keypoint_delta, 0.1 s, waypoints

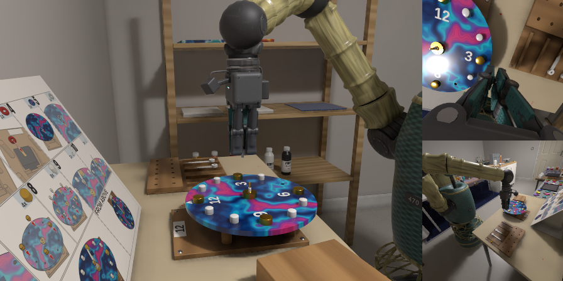R 61 170 616, 0 100 1, -15 -1 99, 7. Camera 284, -1 25 97, 100 2 0

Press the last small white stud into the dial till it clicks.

R535505465501500504502501495
